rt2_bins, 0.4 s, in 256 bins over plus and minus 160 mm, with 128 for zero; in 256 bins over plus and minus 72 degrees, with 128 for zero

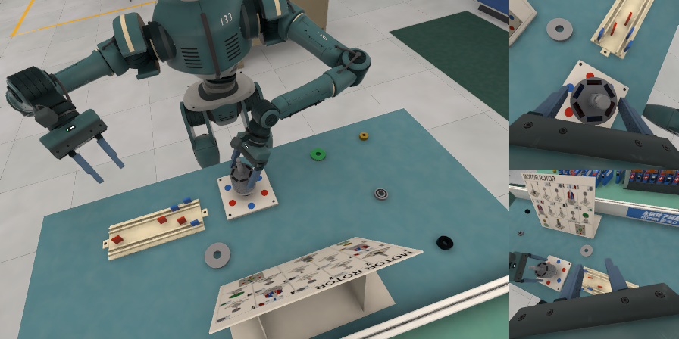R 489 -303 1159, 56 32 -76, 51 -86 0, 40. L 424 -21 924, 16 -49 -86, -95 -31 0, 90. Base. Camera 935 -53 1591, -61 9 -79, 28 95 -11

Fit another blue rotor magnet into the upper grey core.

0 128 128 128 128 128 128 162 126 131 134 129 128 128 46 128 128 128
